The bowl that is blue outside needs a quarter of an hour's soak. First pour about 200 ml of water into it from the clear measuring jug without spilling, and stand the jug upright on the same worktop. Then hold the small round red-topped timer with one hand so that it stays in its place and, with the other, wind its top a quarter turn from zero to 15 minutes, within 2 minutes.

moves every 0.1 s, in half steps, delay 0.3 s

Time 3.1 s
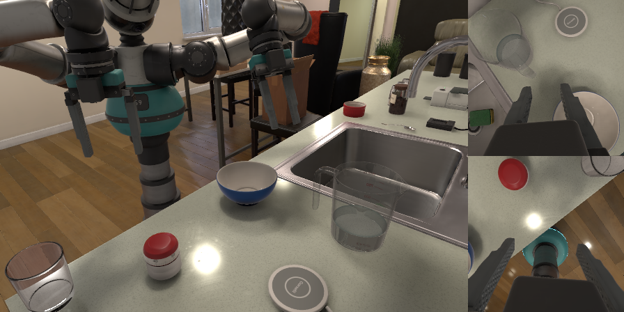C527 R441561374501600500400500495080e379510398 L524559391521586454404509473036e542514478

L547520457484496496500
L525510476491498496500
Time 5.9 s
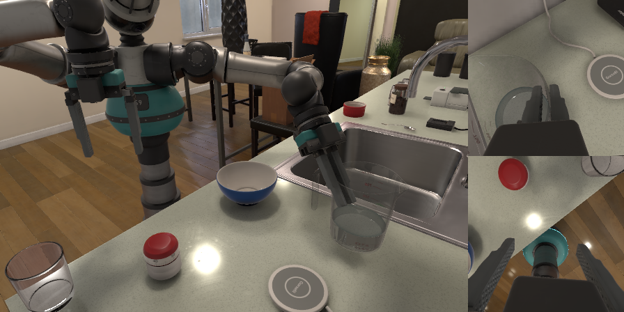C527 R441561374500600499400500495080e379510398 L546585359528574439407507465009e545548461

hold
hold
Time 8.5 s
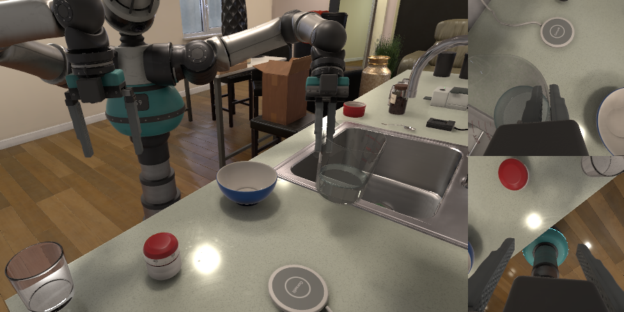C527 R441561374500600500400500495080e379510398 L539569384486583447403499524009e542517484

L465504568520528498500e489482515
L463504567522528499500e491482511
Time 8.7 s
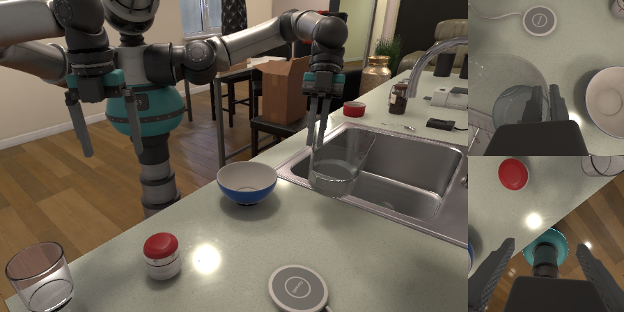C527 R441561374500600500400500495080e379510398 L536569391479586454406495535009e541516486

L462504569524528499500e493488510
L462504569522528499500e493488512
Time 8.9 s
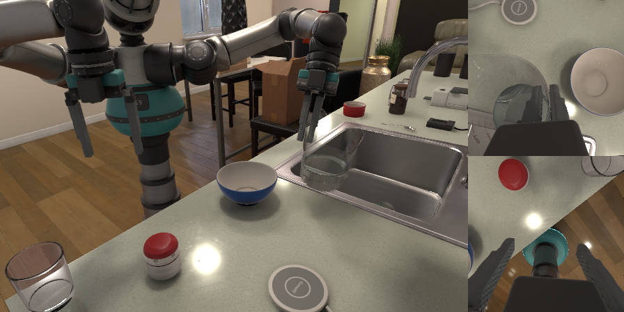C527 R441561374500600500400500495080e379510398 L532570400473590466412492546009e540514489

L457508571523526497500e491484511
L451512570525526493500e491482507
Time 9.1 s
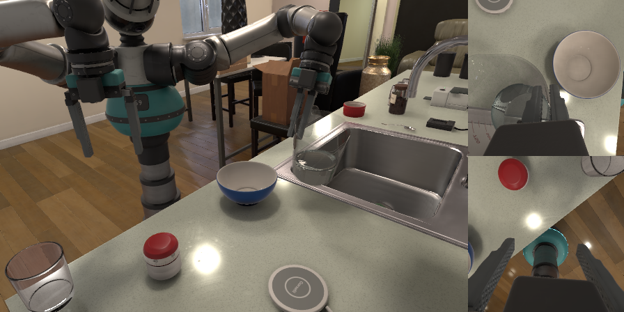C527 R441561374500600500400500495080e379510398 L529570406471592474416488553009e539513489

L449514570525524491500e491484505
L451514570525524491500e493486501
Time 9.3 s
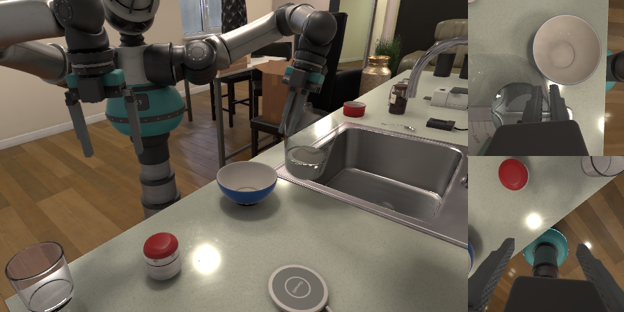C527 R441561374500600500400500495080e379510398 L525571413469594485422484560009e539512490

L451512570525524493500e494486498
L452510567525524493500e497488492
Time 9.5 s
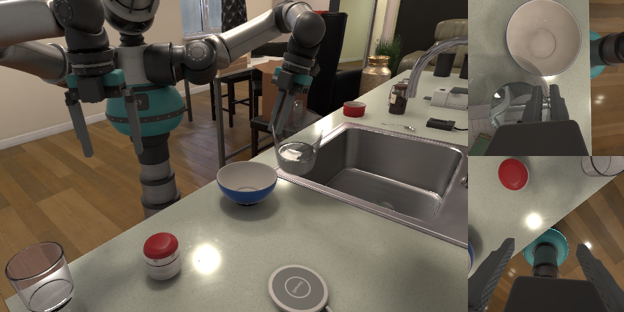C527 R441561374500600500400500495080e379510398 L519573421471596497427480566009e538510491

L461508555520520493500
L471506542516514494500
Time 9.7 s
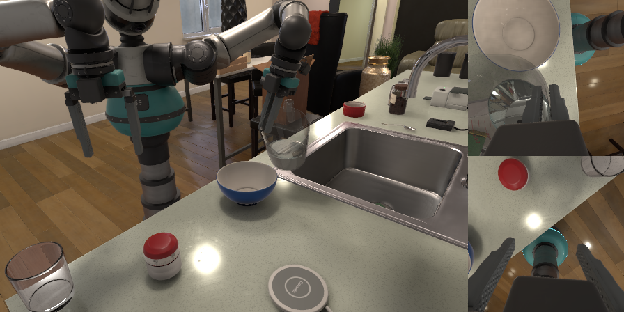C527 R441561374500600500400500495080e379510398 L513575431475596511434475571009e537508491

L484502523
L495500507503502499500
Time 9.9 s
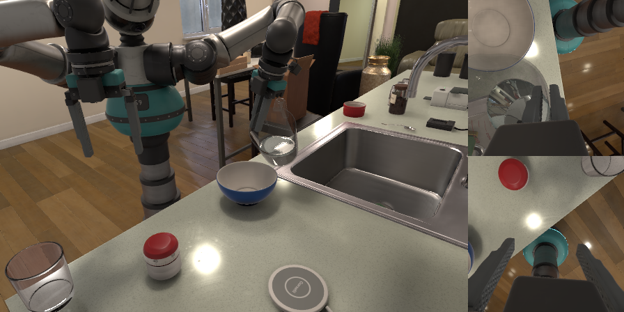C527 R441561374500600500400500495080e379510398 L509576436477596519438471573009e536507491

hold
hold
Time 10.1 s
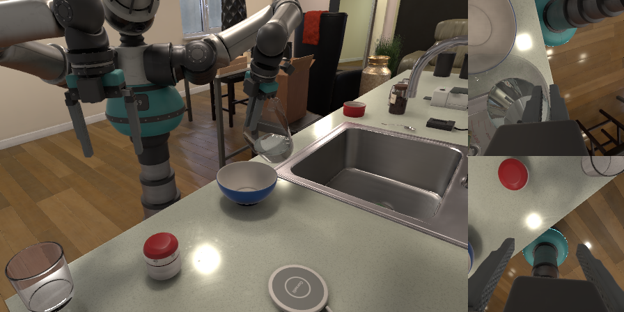C527 R441561374500600500400500495080e379510398 L506577440480595524441469574009e536507490

hold
hold
